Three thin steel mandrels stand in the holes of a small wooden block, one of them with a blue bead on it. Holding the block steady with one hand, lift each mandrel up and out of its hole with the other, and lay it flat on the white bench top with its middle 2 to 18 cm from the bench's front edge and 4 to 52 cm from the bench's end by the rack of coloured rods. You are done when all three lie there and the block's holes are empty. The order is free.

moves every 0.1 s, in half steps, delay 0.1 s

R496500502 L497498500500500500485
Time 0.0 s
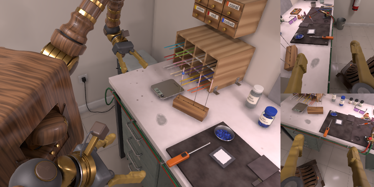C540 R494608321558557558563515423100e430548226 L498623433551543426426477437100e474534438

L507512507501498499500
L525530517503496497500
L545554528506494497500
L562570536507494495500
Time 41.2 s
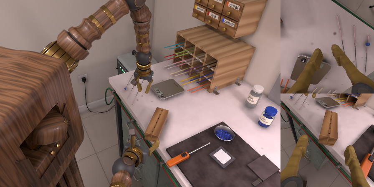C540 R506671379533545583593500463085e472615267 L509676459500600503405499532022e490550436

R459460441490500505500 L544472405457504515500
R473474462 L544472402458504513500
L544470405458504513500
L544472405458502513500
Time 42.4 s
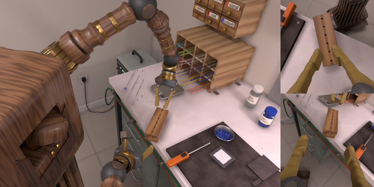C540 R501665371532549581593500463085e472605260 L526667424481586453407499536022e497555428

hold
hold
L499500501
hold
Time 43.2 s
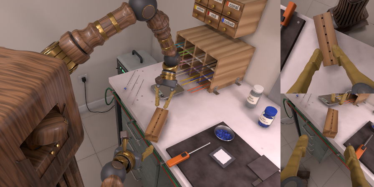C540 R501665371532549581593500463085e472605260 L526667424481586453407499536022e497555428

L491540486500500500540
L488558481500500500540
L489564482501500499540e535566483
L489564482500500497532e533568482
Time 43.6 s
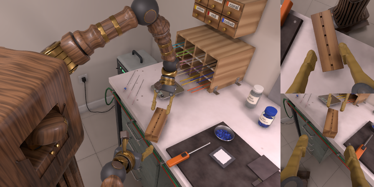C540 R501665371532549581593500463085e472605260 L525675421481586453407499536072e500561428

L489564482e532570483
L491558483
L492550488
L494530495
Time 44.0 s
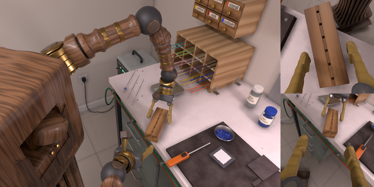C540 R501665371532549581593500463085e472605260 L524685418482586453407500536084e503567428

hold
L496500502
L496498502
hold
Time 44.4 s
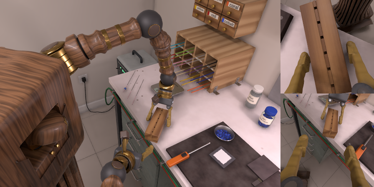C540 R501665371532549581593500463085e472605260 L524688417482586453407500536084e503571429

L497498500500500500460
L497498500500500500460
L496498502500500500460
L496498502500500500460
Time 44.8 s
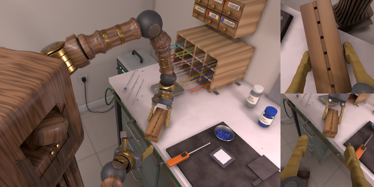C540 R501665371532549581593500463085e472605260 L524688417482586453407500536060e503571429

L497498503500500500490
L497498503500500500490
L497494503500500500490
L496474502
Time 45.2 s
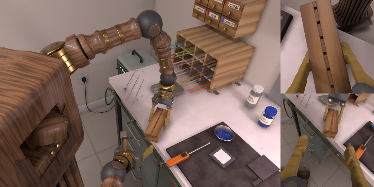C540 R501665371532549581593500463085e472605260 L524688417482586453407500536060e504571429

L496454502
L497454500
L496470502
L497488503500500500500
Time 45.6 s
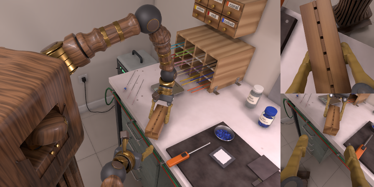C540 R501665371532549581593500463085e472605260 L524682417482586453407500536060e502565428

L497496503
hold
L500496503500498500500
L515496514500484500500
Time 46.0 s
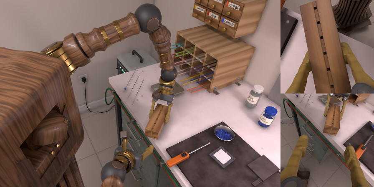C540 R501665371532549581593500463085e472605260 L524682417482586453407500536060e502565428

L532496524500468500500
L544496535500458500500
L550496538499454499500
L551496539499454499500
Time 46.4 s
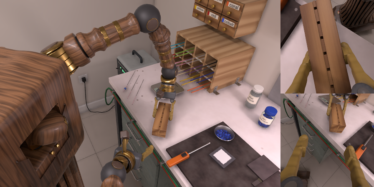C540 R501665371532549581593500463085e472605260 L530682421490586451402499519060e502566430

L550496538500452500500
L551496539501452499500
L550496538501452499500
L550496538501452499500
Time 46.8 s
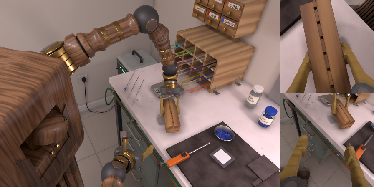C540 R501665371532549581593500463085e472605260 L541682428506586450401500487060e500569435

L550494538500452500500
L548496539500452500500
L550494540499454499500
L550494540500454497500
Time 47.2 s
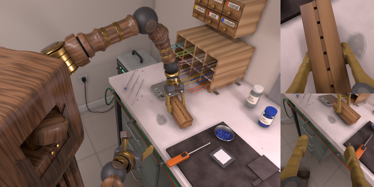C540 R501665371532549581593500463085e472605260 L550682435520587454409499460060e500571437

L548494539501454499500
L548496539501452499500
L547498538500452500500
L540506534500456500500
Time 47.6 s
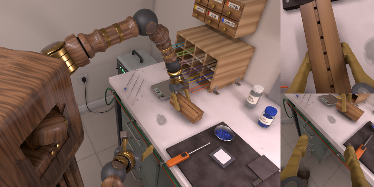C540 R501665371532549581593500463085e472605260 L559682441532587461423499436060e500573438

L528518529501462499500e523548475
L513526518501472499500
L503526508501480499500
L497516503
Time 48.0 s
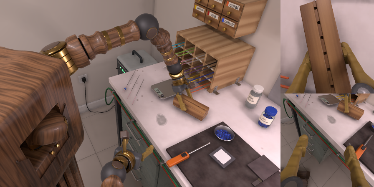C540 R501665371532549581593500463085e472605260 L564686445538587468436499423060e501577437

hold
hold
hold
hold
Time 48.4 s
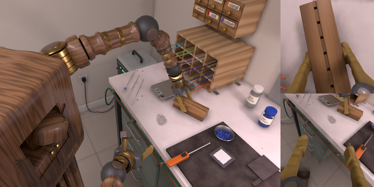C540 R501665371532549581593500463085e472605260 L564688445539587469439500421060e502578437

hold
L494496500
hold
hold
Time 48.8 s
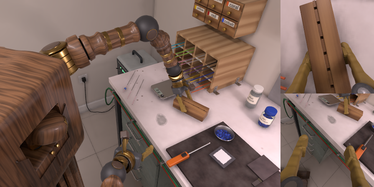C540 R501665371532549581593500463085e472605260 L564688445539587469438500421060e502578437

L494496500500500500525
hold
hold
hold
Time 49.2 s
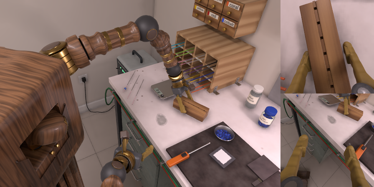C540 R501665371532549581593500463085e472605260 L564688444539586469438500421085e502578437

hold
hold
L494484503
L494462503
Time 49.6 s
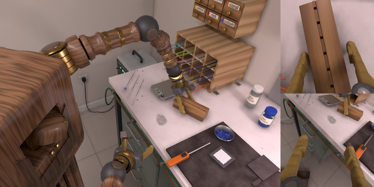C540 R501665371532549581593500463085e472605260 L564688444539587469438499421085e502578437

L494436500
L490416499
L481406494
L471402490
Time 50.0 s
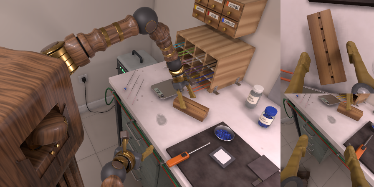C540 R501665371532549581593500463085e472605260 L563676444539586469438500421085e499567436

L467410486
L465422484e494446459
L473442488
L481466494
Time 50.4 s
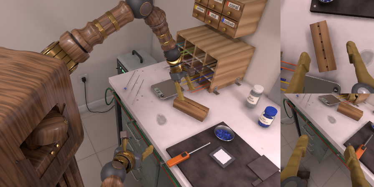C540 R501665371532549581593500463085e472605260 L558662441540586469439500421085e494553434

hold
hold
hold
hold
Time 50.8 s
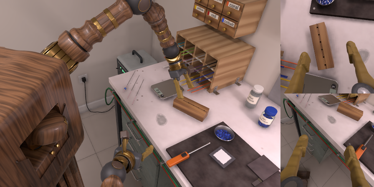C540 R501665371532549581593500463085e472605260 L557661441539587469439500421085e493552433

hold
hold
hold
hold
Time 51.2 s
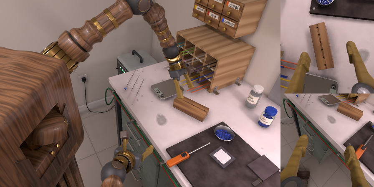C540 R501665371532549581593500463085e472605260 L557661441539587469438500421085e493552433

hold
hold
hold
hold
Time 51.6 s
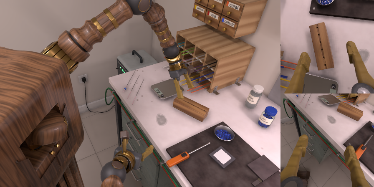C540 R501665371532549581593500463085e472605260 L557661441539587469438500421085e493552433

hold
hold
hold
hold
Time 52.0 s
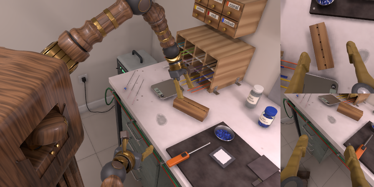C540 R501665371532549581593500463085e472605260 L557661441539587469438500421085e493552433

done
